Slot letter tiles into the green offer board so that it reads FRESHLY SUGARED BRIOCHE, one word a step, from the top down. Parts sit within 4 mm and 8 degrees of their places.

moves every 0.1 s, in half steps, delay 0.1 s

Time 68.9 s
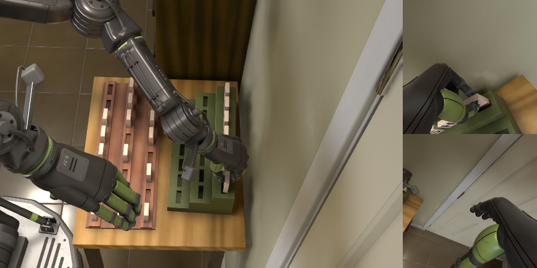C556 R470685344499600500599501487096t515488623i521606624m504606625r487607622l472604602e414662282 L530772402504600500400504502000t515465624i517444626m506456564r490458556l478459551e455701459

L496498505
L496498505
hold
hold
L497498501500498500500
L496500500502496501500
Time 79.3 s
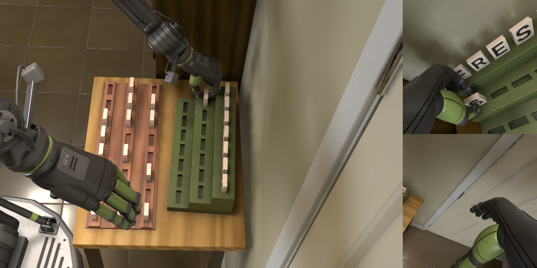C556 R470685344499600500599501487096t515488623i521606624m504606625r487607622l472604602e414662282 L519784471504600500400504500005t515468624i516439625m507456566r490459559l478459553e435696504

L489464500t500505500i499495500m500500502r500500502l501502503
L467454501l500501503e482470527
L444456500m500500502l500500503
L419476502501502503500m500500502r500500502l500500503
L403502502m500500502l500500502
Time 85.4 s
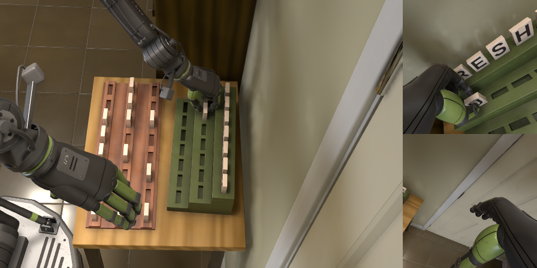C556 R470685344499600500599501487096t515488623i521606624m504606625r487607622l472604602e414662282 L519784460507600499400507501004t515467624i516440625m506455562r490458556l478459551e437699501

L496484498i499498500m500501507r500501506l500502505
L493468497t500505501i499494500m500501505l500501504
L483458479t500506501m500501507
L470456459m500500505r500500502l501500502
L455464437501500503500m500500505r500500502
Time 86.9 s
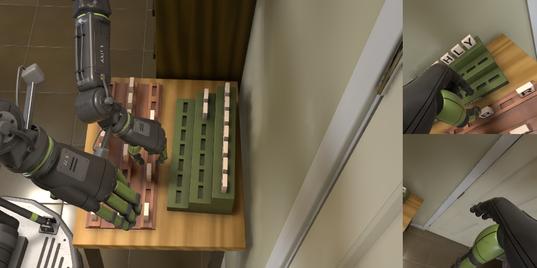C556 R470685344499600500599501487096t515488623i521606624m504606625r487607622l472604602e414662282 L482776409502600500400502501012t515473625i516434625m507456574r490459566l479461559e447705483

L441526420501500503500e515538424
L449530432e509534428
L460534446e501534442
L473534467
L486530483
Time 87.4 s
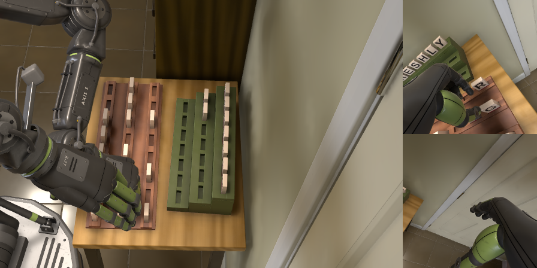C556 R470685344499600500599501487096t515488623i521606624m504606625r487607622l472604602e414662282 L469785392501600501400501501012t515473625i516434625m507456574r490459566l479461559e448715467

L493516495
hold
hold
L499498502
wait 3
L498500504
hold
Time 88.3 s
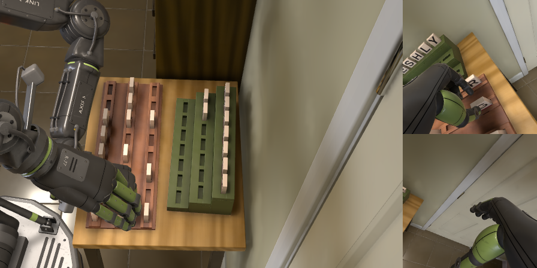C556 R470685344499600500599501487096t515488623i521606624m504606625r487607622l472604602e414662282 L469788391501600500400501501012t515473625i516434625m507456574r490459566l479461559e447717466

hold
hold
L497504501
L497512501t500498500
L497520501t500494499i500505499m500500499l500500499
L497522501t500495500i500504500m500500501l501500500
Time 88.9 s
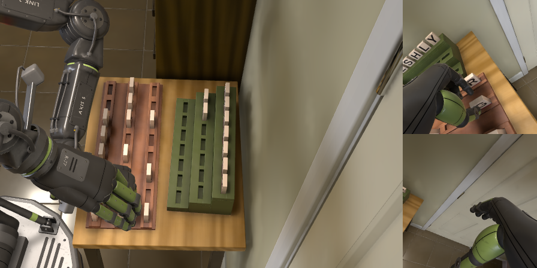C556 R470685344499600500599501487096t515488623i521606624m504606625r487607622l472604602e414662282 L469790391501600501400501501011t515472625i516434625m507456574r490459566l479461559e447718465

L497518501t500495500i500504500
L497512501t500497500i500503500l500500501
Lt499496500i500504500
Lt499496500i500504500
L500498500t500496500i501504500
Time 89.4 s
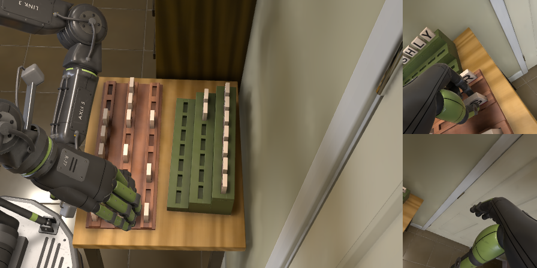C556 R470685344499600500599501487096t515488623i521606624m504606625r487607622l472604602e414662282 L468794392501600501400501501001t515465624i516440625m507456575r490459566l479461560e446720465

L500496500t500498499i500502499
L499486502t501494498i501505498m500500498r500500499l500500499
L499470502t501490496i501509496m500500497r500500497l501500497e509482504
L504448506i501509497m500500497e515470511
L511432516t501491497m500500497r500500497l501499497e517460522
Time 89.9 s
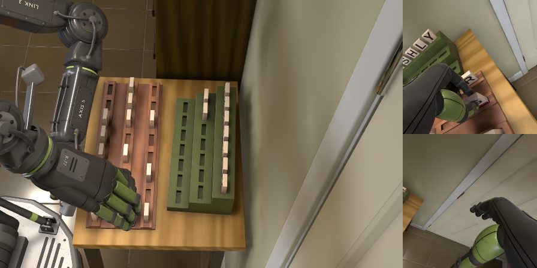C556 R470685344499600500599501487096t515488623i521606624m504606625r487607622l472604602e414662282 L469790391501600500400501501000t515463624i516442625m507456572r490459564l479461558e448716466

L526426535m500500497r500500497
L541430550m500500497l500500498
L555444565m500500497r500500497l500500498
L560458574
L563472577m500500497r500499497l500499498e486460564
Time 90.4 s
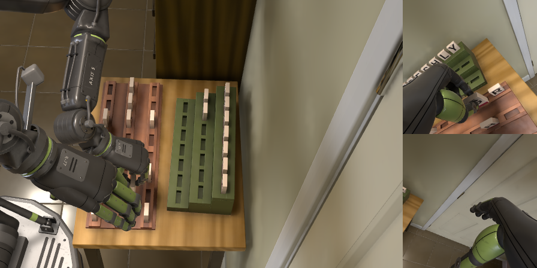C556 R470685344499600500599501487096t515488623i521606624m504606625r487607622l472604602e414662282 L480773404501600501400501501000t515463624i516442625m507456568r491460560l479460554e448704481

L565482578499498497500e484462556
L568490579m500500497l500499498
L566498579501500498500m500500497r499499498
L566504580
L564508580499500497500
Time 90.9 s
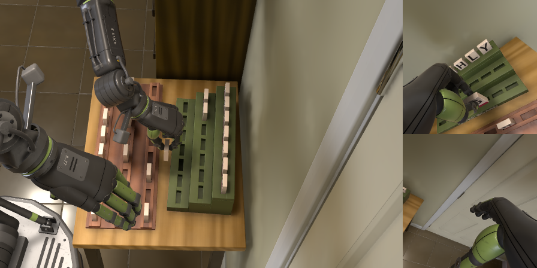C556 R470685344499600500599501487096t515488623i521606624m504606625r487607622l472604602e414662282 L498770425502600501400502500000t515463624i516442625m507456564r490458556l478459552e443697495

L565514578e487492520
L562520574e493494510
L553522564501500498500e496502505
L541526550e502506496
L527526533501500498500
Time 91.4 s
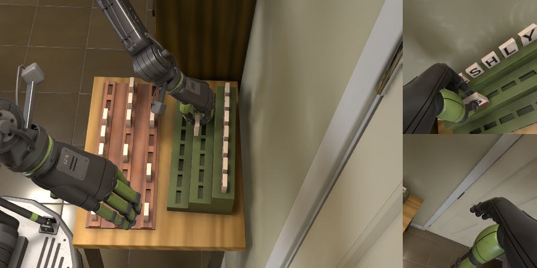C556 R470685344499600500599501487096t515488623i521606624m504606625r487607622l472604602e414662282 L515776445503600500400503500000t515463624i516442625m507456563r490458556l478459551e441697498

L514522517
L503514508501500498500
hold
hold
hold
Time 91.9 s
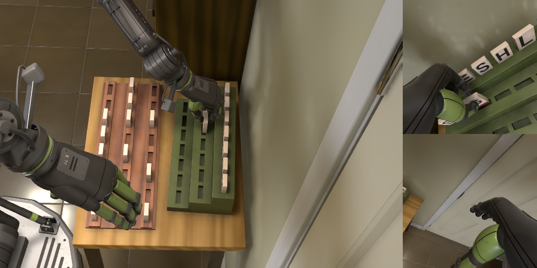C556 R470685344499600500599501487096t515488623i521606624m504606625r487607622l472604602e414662282 L518780449504600500400504500000t515463624i516442625m507456563r490458556l478459551e441698497

hold
hold
hold
L497496497
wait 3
L498500499
L496502498499504497500
L494504498
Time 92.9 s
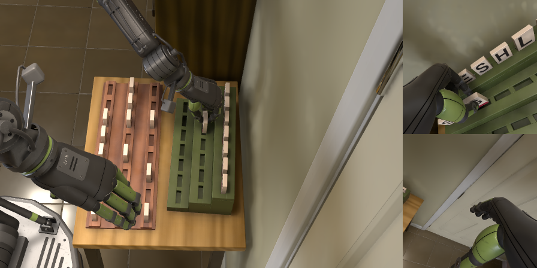C556 R470685344499600500599501487096t515488623i521606624m504606625r487607622l472604602e414662282 L518780448504600500400504502000t515463624i516442625m507456563r490458556l478459551e441699497

L496506500
L498510499
L498510499
L498508499
L498510499
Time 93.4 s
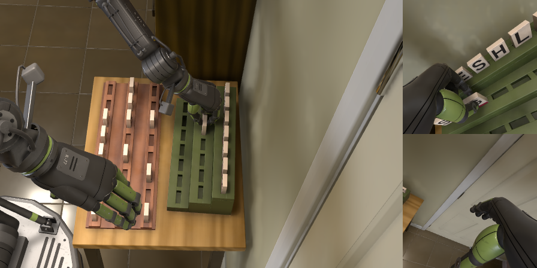C556 R470685344499600500599501487096t515488623i521606624m504606625r487607622l472604602e414662282 L518783448505600500400505502000t515463624i516442625m507456563r490458556l478459551e440700496

L498508499
hold
hold
Lt502493498i501508498m500499500r500499500
Lt501497499i501503499
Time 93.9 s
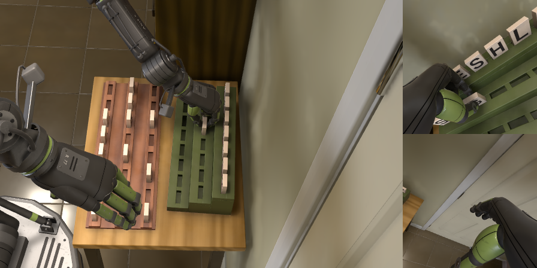C556 R470685344499600500599501487096t515488623i521606624m504606625r487607622l472604602e414662282 L518785448505600500400505502000t515463624i516442625m507456563r490458556l478459551e441701496

Lt500501500i500499500m500501500r500501500
Lt500503500i500497500m500501500r500501500
hold
hold
L497496501
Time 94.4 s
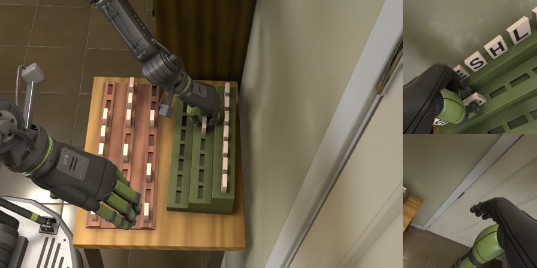C556 R470685344499600500599501487096t515488623i521606624m504606625r487607622l472604602e414662282 L518785448505600500400505502003t515466624i516440625m507456563r490459556l478459551e440701496

L497484501
L494470499t500504500i499496500m500500501
L480460485t500506500i499496500m500500502r500501502l500501504
L461454468i499496500m499501506r500501506l500501503
L441462449r500501505l501503504e499486506
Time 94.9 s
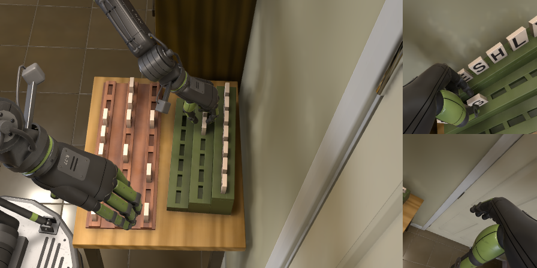C556 R470685344499600500599501487096t515488623i521606624m504606625r487607622l472604602e414662282 L514777445505600500400505502010t515471624i515435625m507457566r490460559l478460554e439698499

L427474436499500502500l501502503
L420484428m500500502r500500502l501501503
L418492428501500503500m500500502r500500502
L420498428501500503500m500500502r500500502l500500502
L420502428t500501500m500500502r500500502e519518467
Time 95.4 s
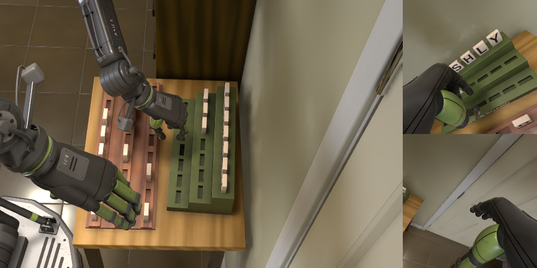C556 R470685344499600500599501487096t515488623i521606624m504606625r487607622l472604602e414662282 L492773426504600500400504502011t515472624i515434625m506458570r490460564l479461558e440701496

L419504430499500502500m500500502r500500502
L417506430m500500502l500499501
L417510430501498503500
L420514428501498503500m500499502e519538436
L422520429e515540430
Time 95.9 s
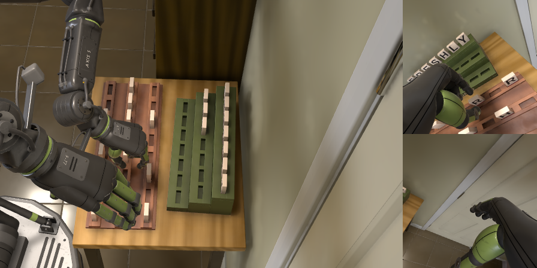C556 R470685344499600500599501487096t515488623i521606624m504606625r487607622l472604602e414662282 L470776407502600500400502501012t515473624i515434625m506458573r490460566l478461560e445709483

L423526432499500502500e507544429
L431532442m500499501
L445534455501500503500
L464532472
L480530485
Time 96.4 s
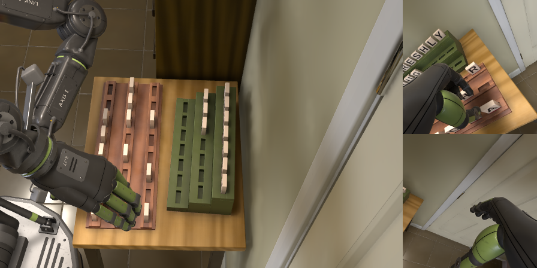C556 R470685344499600500599501487096t515488623i521606624m504606625r487607622l472604602e414662282 L454785392500600500400500501013t515473624i515434625m506457574r490460566l478461560e445721467

L491520496
L496506500
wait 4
L499498502
L501498503
hold
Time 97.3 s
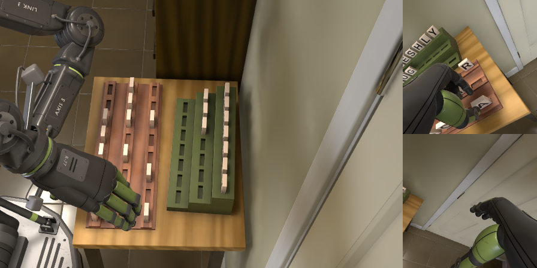C556 R470685344499600500599501487096t515488623i521606624m504606625r487607622l472604602e414662282 L453787392500600500400500501013t515473624i515434625m506456574r490460566l478461560e444722466

hold
hold
L499508502
L499516502
L497522501t501497499i501504499m500500499l501500499e498506495
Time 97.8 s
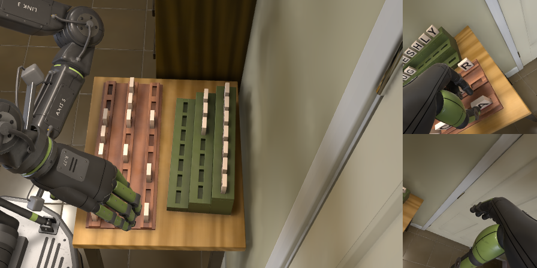C556 R470685344499600500599501487096t515488623i521606624m504606625r487607622l472604602e414662282 L453789392500600500400500501013t515473624i515434625m506456574r490460566l478461560e443723466

L499524502t500497500i500504500m499500500l501500500e498506495
L500520500t500497501e497506497
L497514501i500503501m500500501
L497506501t500497500i501504500
Lt500495500i501505500
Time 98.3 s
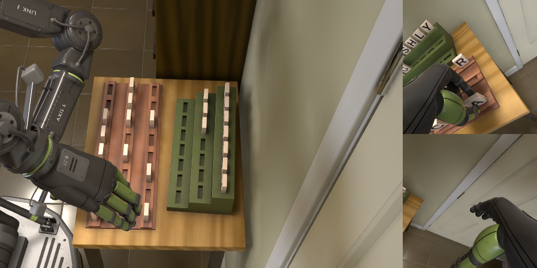C556 R470685344499600500599501487096t515488623i521606624m504606625r487607622l472604602e414662282 L453794392500600500400500501006t515469624i516439626m506457574r490460566l479461560e443725465

Lt500495500i501506500
L497496501t500496500i500505500
L497486501t500499500i500503500
L501472503t500495498i500505498m500500499l500500499
L513454510t501490497i502509497m500500497r500500497l500500497
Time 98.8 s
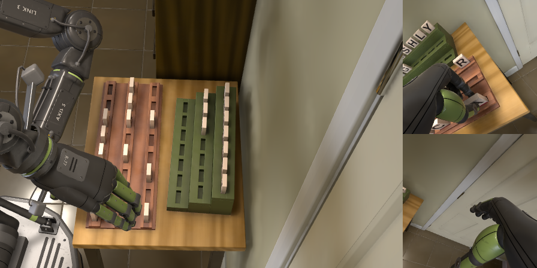C556 R470685344499600500599501487096t515488623i521606624m504606625r487607622l472604602e414662282 L453791392500600500400500501001t515466625i516443626m506457574r490460566l479461559e443724466

L529444523t501489496i502509496e517462527
L549446538499500497500t501489497i502510496m500500497r500500497l501500497e516452544
L566454548m500500497r500500497e511450555
L574464556m500500497l501500498e505452559
L578472557m500500497r500500497l500500498e498458556
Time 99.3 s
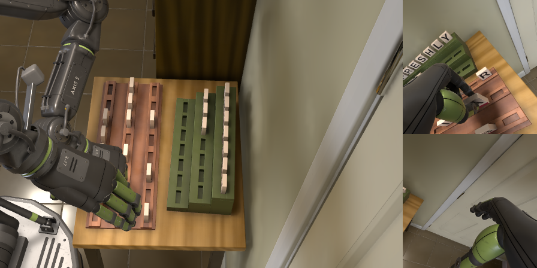C556 R470685344499600500599501487096t515488623i521606624m504606625r487607622l472604602e414662282 L468779402501600500400501501000t515464624i517444625m506456569r490460561l479461555e446712478

L580478558499500497500e493462551
L580480558m500500497r500499497l500500498e492466544
L579486560501500498500e492468538
L579490560501500498500m500500497l500499498e493472532
L581492559500500496500e493478525
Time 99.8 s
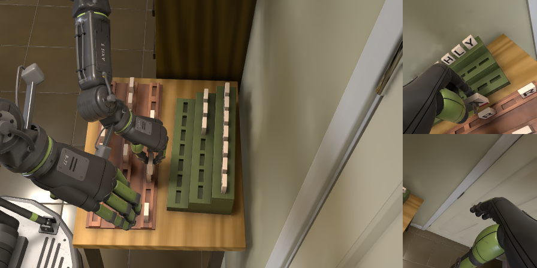C556 R470685344499600500599501487096t515488623i521606624m504606625r487607622l472604602e414662282 L490775418503600500400503501000t515464624i517444625m506456565r491459558l479460552e444702490

L581496559m500499498r499499499l500499499e494484519
L579500560e497486512
L576504557499500497500
L567508551t502490497m500500499r500499499l500499499
L554512541
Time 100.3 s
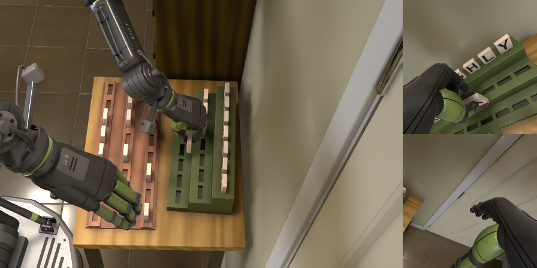C556 R470685344499600500599501487096t515488623i521606624m504606625r487607622l472604602e414662282 L512776433504600500400504501000t515464624i517444625m506455563r490458557l478459551e443699493

L535518526
L518520514
L507512505
hold
hold
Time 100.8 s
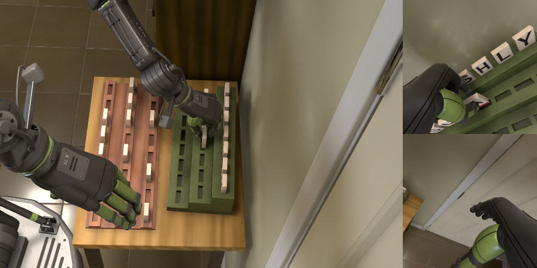C556 R470685344499600500599501487096t515488623i521606624m504606625r487607622l472604602e414662282 L518780437505600499400505501000t515464624i517444625m506455563r490458556l478458551e444701491

hold
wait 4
L496498498
L496500498501498503500
L496504498
L498508499
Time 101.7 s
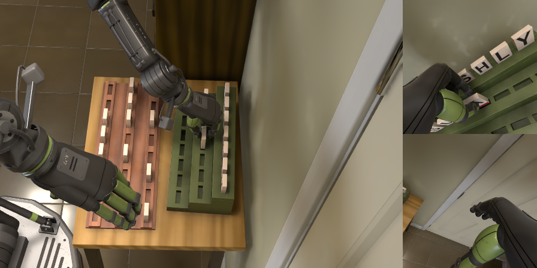C556 R470685344499600500599501487096t515488623i521606624m504606625r487607622l472604602e414662282 L517781437503600500400503500000t515464624i517444625m506455563r490458556l478458551e444701491

L497510501
L497508501
L498508499
L498510499
L498508499
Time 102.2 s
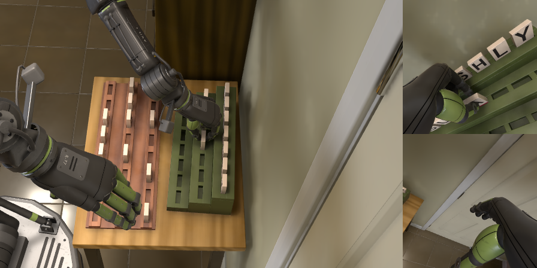C556 R470685344499600500599501487096t515488623i521606624m504606625r487607622l472604602e414662282 L517784437504600500400504500000t515464624i517444625m506455563r490458556l478458551e444703490

L498502499
hold
hold
Lt502491497i501508497r500499500
Lt500496499i500504499
Lt500501500i500499500r500501500
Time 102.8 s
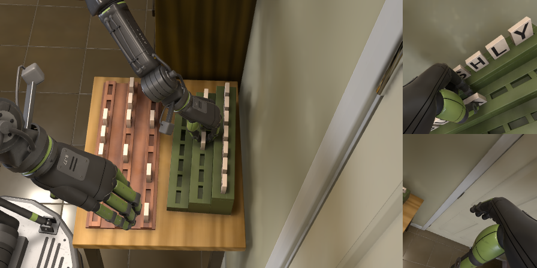C556 R470685344499600500599501487096t515488623i521606624m504606625r487607622l472604602e414662282 L517785437503600500400503500000t515464624i516443625m506455563r490457556l478458551e444704490

Lt500503500i500498500r500501500
Lt500504500i500497500
hold
Lt500501500i500497500m500500501l500500501
hold
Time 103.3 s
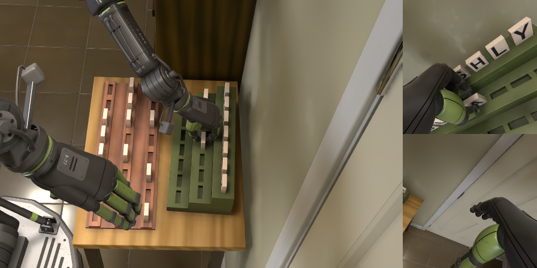C556 R470685344499600500599501487096t515488623i521606624m504606625r487607622l472604602e414662282 L517785437504600500400504500005t515468624i517441625m506455563r490458556l478458551e444704490

hold
L497486501i499496500
L496470498t500503500i499493500m500500501r500500501e505480504
L487458486t500504500i499493500m500499503r500502503l501502503
L475456467t500504500i499496500m500501506r500501506l500501503
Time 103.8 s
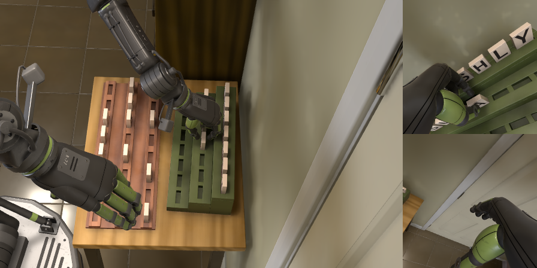C556 R470685344499600500599501487096t515488623i521606624m504606625r487607622l472604602e414662282 L516778435504600500400504500012t515471624i516434625m507455566r490460558l478460553e444700491

L458466447501502503500i499499500m500501504r500501504l501502505
L446480429m500500502l500500503
L441494420m500501504r500500502l500500503e517508466
L442502418499500502500l500500502
L443508421m500501504r500500502
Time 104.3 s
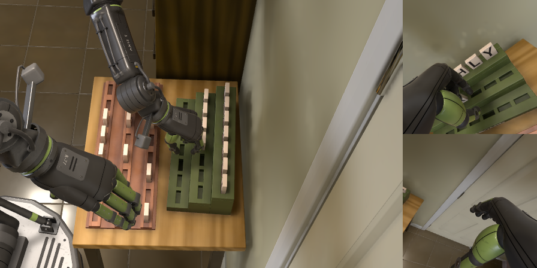C556 R470685344499600500599501487096t515488623i521606624m504606625r487607622l472604602e414662282 L503775417502600500400502501012t515473624i515433625m507457572r490460563l478460558e447701485

L442516423501500503500r500500502l501500501
L442520423m500499502r500500502l501500501e515526441
L443524425r500500502e512528438
L450530435499500502500e505532443
L459532448e501530452
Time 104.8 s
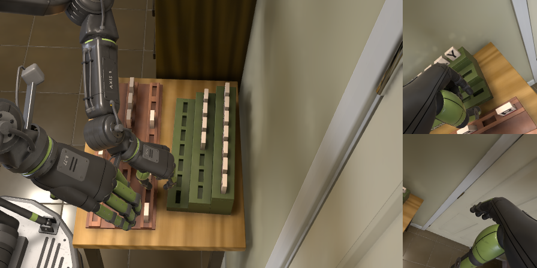C556 R470685344499600500599501487096t515488623i521606624m504606625r487607622l472604602e414662282 L487782397501600500400501501013t515473624i515433625m507457574r490460566l479460559e450709470

L473530467
L484526482
L492516494
hold
hold
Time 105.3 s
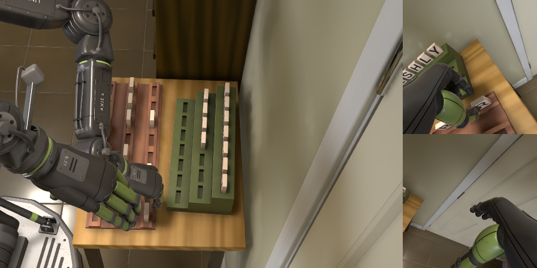C556 R470685344499600500599501487096t515488623i521606624m504606625r487607622l472604602e414662282 L483787391500600500400500501013t515473624i515433625m507456574r490460566l479460559e449714465

L499498502
hold
hold
L501498503
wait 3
L497506501
L497514501t500498500i500502500
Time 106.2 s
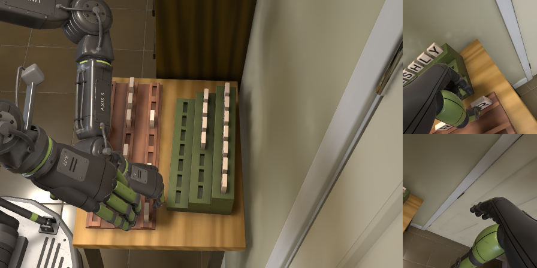C556 R470685344499600500599501487096t515488623i521606624m504606625r487607622l472604602e414662282 L484788391500600500400500501013t515473624i515433625m507456574r490460566l479460559e449714465

L497522501t500496499i500503499m500500499
L497524501t500496500i500503500m499500500
L497520501t500496500i500503500
L497512501i500502501
Lt500497500i500503500
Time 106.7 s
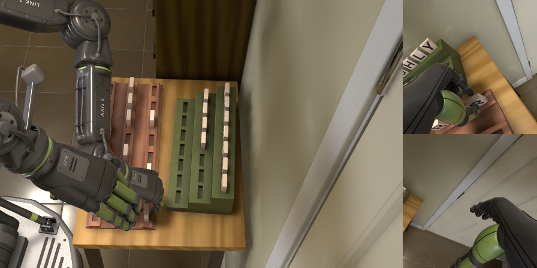C556 R470685344499600500599501487096t515488623i521606624m504606625r487607622l472604602e414662282 L484794391500600500400500501006t515468624i515437625m506457574r490460566l479460559e448717464

L499500502503500499500t500497500i501504500
Lt500497500i501505500
L499496502500500500500t500497500
L499484502t500496500i500504500
L500470504t500498499i500503499e508482506
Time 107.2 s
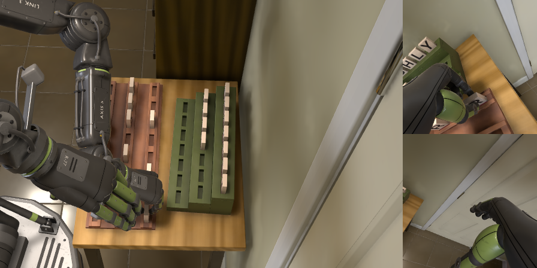C556 R470685344499600500599501487096t515488623i521606624m504606625r487607622l472604602e414662282 L484794391500600501400500501001t515465624i516441626m506457574r490460566l479460559e448717464

L511454516t501494498i501507498m500500498r500500498l500500499e512470518
L525444528t501491496i502510496m501500497r500500497l500500497e511462531
L545444548t501491497i501509497m501500497r500500497e507460544
L559450565499500497500t501490497i501509497m500500497r500500497l501500498e501460553
L565462572m500500497r500500497l501499498e497464553
